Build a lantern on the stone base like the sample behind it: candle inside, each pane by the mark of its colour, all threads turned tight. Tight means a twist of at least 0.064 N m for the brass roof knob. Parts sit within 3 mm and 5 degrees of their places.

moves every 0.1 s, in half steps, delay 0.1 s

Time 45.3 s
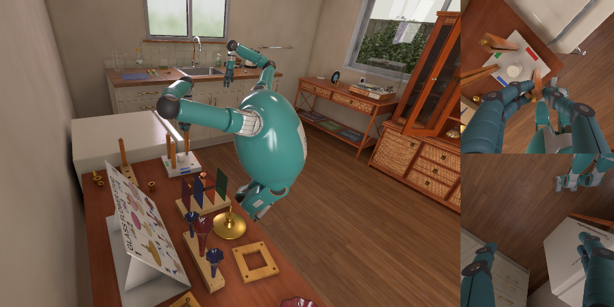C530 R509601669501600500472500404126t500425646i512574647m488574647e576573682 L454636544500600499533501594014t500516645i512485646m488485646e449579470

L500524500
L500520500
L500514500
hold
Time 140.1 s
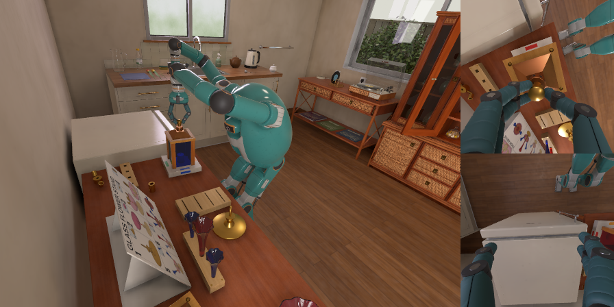C530 R425601630500600500550500414126t500425646i512574647m488574647e462573687 L448618525500600497600500497017t500518645i512484646m488484647e498573474

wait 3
Lt500492498i500505499m500507498
Lt500499500i500501500m500501500
Lt500502500i500498500m500499500
Lt500503500i500497500m500497500
Lt500503500i500496500m500496500
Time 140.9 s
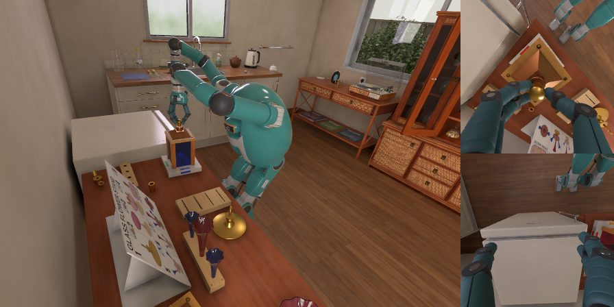C530 R425601630500600500550500414126t500425646i512574647m488574647e462573687 L447618525499600498595500467019t500520646i512483647m488483647e498574473

L500502500500500500500t500504500i500495500m500494500
Li500496500
Lm500497500
hold
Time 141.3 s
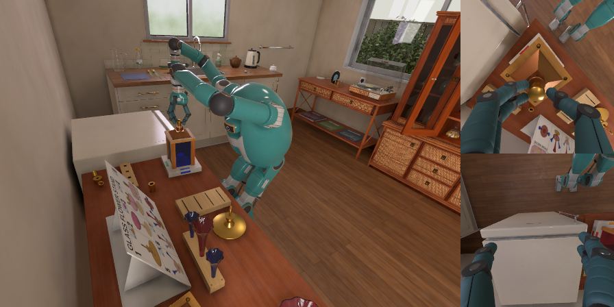C530 R425601630500600500550500414126t500425646i512574647m488574647e462573687 L447618525499600498595500467028t500524646i512478646m488478647e498574473

hold
L500500500500474500500
L500500500500428500500
L500498500500394500500e505478506
